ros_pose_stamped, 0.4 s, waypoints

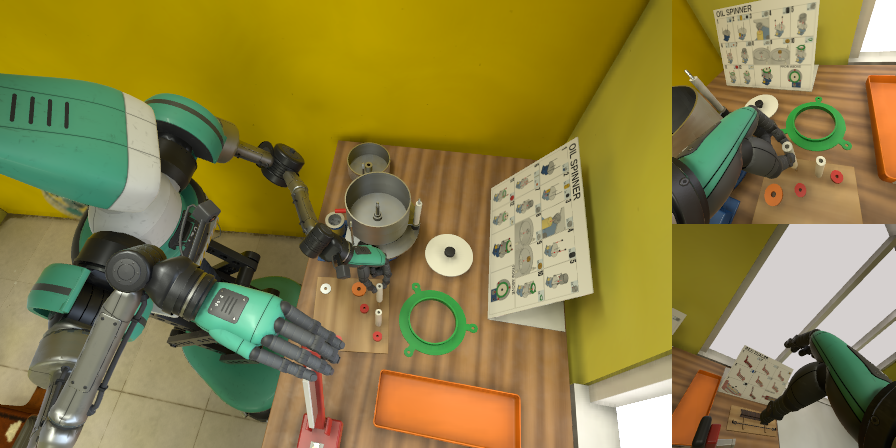R 452 -219 571, 49 -9 -87, 85 -15 50, 96, tips 15 -12 123, 21 106 124, 4 106 125, -13 107 122, -28 104 102. L 515 41 139, 25 -34 -91, -80 -60 0, 3, tips 15 -34 124, 16 -59 125, 7 -45 64, -10 -42 57, -22 -41 51. Base. Camera 574 -343 1129, -18 47 -86, 97 22 -8
right_pose: {position: {x: 0.4522, y: -0.2187, z: 0.5710}, orientation: {x: 0.740, y: 0.621, z: 0.165, w: 0.199}}
right_gripper: {position: 0.0960}
right_thumb: {thumb_x: 0.0150, thumb_y: -0.0120, thumb_z: 0.1231}
right_index: {index_x: 0.0211, index_y: 0.1057, index_z: 0.1242}
right_middle: {middle_x: 0.0040, middle_y: 0.1063, middle_z: 0.1253}
right_ring: {ring_x: -0.0125, ring_y: 0.1067, ring_z: 0.1216}
right_little: {little_x: -0.0282, little_y: 0.1044, little_z: 0.1022}
left_pose: {position: {x: 0.5155, y: 0.0408, z: 0.1391}, orientation: {x: 0.872, y: -0.438, z: 0.194, w: 0.096}}
left_gripper: {position: 0.0028}
left_thumb: {thumb_x: 0.0150, thumb_y: -0.0342, thumb_z: 0.1243}
left_index: {index_x: 0.0160, index_y: -0.0591, index_z: 0.1252}
left_middle: {middle_x: 0.0066, middle_y: -0.0450, middle_z: 0.0635}
left_ring: {ring_x: -0.0097, ring_y: -0.0419, ring_z: 0.0565}
left_little: {little_x: -0.0218, little_y: -0.0415, little_z: 0.0512}
base: {forward: 0.0000, left: 0.0000, turn_left: 0.000}

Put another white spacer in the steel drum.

right_pose: {position: {x: 0.4521, y: -0.2187, z: 0.5710}, orientation: {x: 0.740, y: 0.621, z: 0.165, w: 0.199}}
left_pose: {position: {x: 0.5107, y: 0.0550, z: 0.2174}, orientation: {x: 0.857, y: -0.467, z: 0.190, w: 0.104}}
left_gripper: {position: 0.0000}
left_thumb: {thumb_x: 0.0163, thumb_y: -0.0460, thumb_z: 0.1206}
left_index: {index_x: 0.0177, index_y: -0.0484, index_z: 0.1215}
left_middle: {middle_x: 0.0066, middle_y: -0.0449, middle_z: 0.0627}
left_ring: {ring_x: -0.0102, ring_y: -0.0424, ring_z: 0.0560}
left_little: {little_x: -0.0213, little_y: -0.0412, little_z: 0.0513}
base: {forward: 0.0000, left: 0.0001, turn_left: 0.000}
